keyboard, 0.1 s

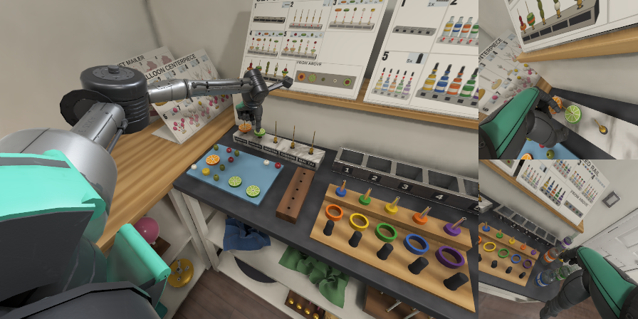R 383 233 88, 0 100 0, 65 0 76, 96, tips 15 -12 123, 21 106 124, 4 106 125, -13 107 122, -28 104 102. L 22 411 652, 7 100 3, 30 0 -96, 18, tips 15 -23 124, 15 -70 125, 7 -43 73, -10 -40 65, -21 -39 59. Base. Head 41 35. Camera 514, -6 66 75, 100 9 0

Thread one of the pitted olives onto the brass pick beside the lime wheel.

L> a14 f4 s11 x4 thumb 0 -2 0 index 0 2 0
